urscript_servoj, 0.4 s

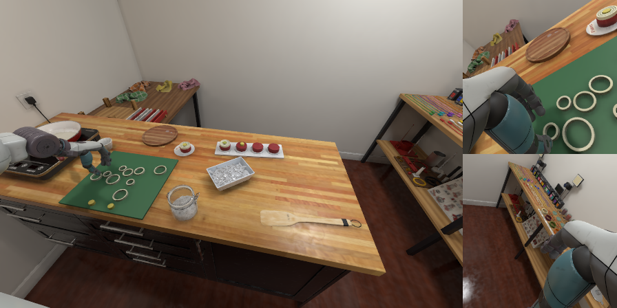R joints 125 102 -82 129 69 -102 65, 421 -585 1308, 0 0 -100, 69 -72 0, 119, tips 21 -14 152, 30 130 154, 6 130 155. L joints 72 92 -80 96 79 -32 15, 575 687 966, 0 0 -100, -100 -8 0, 36, tips 22 -30 153, 30 -86 155, 5 -86 155. Torso joints 539. Base. Head 12 41. Camera 148 17 1525, 74 15 -66, 20 -98 0
servoj([2.1785, 1.7765, -1.4286, 2.2537, 1.2048, -1.7866, 1.1286]) # right
rq_move(0) # right
set_thumb([0.021, -0.014, 0.152]) # right
set_index([0.030, 0.130, 0.154]) # right
set_middle([0.006, 0.130, 0.155]) # right
servoj([1.2588, 1.6100, -1.3952, 1.6730, 1.3847, -0.5667, 0.2640]) # left
rq_move(179) # left
set_thumb([0.022, -0.030, 0.153]) # left
set_index([0.030, -0.086, 0.155]) # left
set_middle([0.005, -0.086, 0.155]) # left
set_torso([0.539])
set_base([0.000, 0.000, 0.0000])
set_head([0.2022, 0.7196])

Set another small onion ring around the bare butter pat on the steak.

servoj([2.1788, 1.7775, -1.4282, 2.2541, 1.2051, -1.7867, 1.1282]) # right
servoj([1.2238, 1.5812, -1.4139, 1.6409, 1.3652, -0.5139, 0.2769]) # left
set_thumb([0.022, -0.029, 0.153]) # left
set_index([0.030, -0.087, 0.155]) # left
set_middle([0.006, -0.086, 0.155]) # left
set_base([0.000, 0.000, -0.0001])
